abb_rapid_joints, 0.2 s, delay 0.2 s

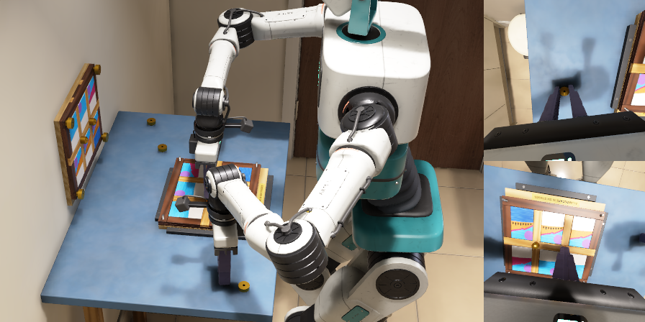R joints 80 7 -94 94 -101 86 -91, 382 41 52, 1 0 -100, 0 100 0, 0. L joints 68 69 -91 130 -110 78 74, 318 272 18, 0 0 -100, 19 -98 0, 22. Torso joints 309. Base. Camera 174 1424 1207, 8 -79 -60, -99 -11 1
T_ROB_R: MoveAbsJ [79.8,6.6,-94.1,94.5,-100.9,85.5,-91.3], vmax, fine, tool0;
T_ROB_R: g_MoveTo 0.0;
T_ROB_L: MoveAbsJ [67.7,69.2,-91.2,129.6,-110.3,78.3,73.6], vmax, fine, tool0;
T_ROB_L: g_MoveTo 22.2;
Set_torso [308.6];
Set_base [0.0,0.0,0.0];

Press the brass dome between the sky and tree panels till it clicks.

T_ROB_R: MoveAbsJ [79.4,6.7,-94.6,94.3,-101.1,85.1,-91.4], vmax, fine, tool0;
T_ROB_L: MoveAbsJ [68.9,69.6,-90.1,130.4,-108.5,79.7,73.4], vmax, fine, tool0;
T_ROB_L: g_MoveTo 12.9;
Set_torso [307.4];
Set_base [0.1,0.0,0.0];
